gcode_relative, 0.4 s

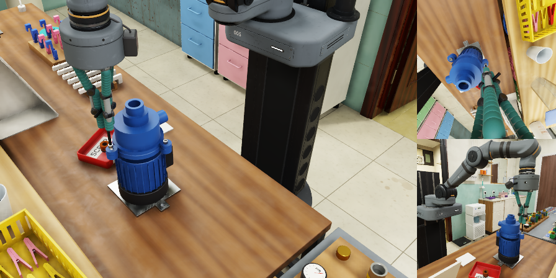R 677 68 225, 1 0 -100, 97 26 1, 4. Base. Camera 1048 639 732, -58 -50 -64, -66 75 1

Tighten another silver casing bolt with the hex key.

G91 G1 X-0.2 Y1.0 Z-0.4 A0.7 B0.5 C-50.4 S0.0
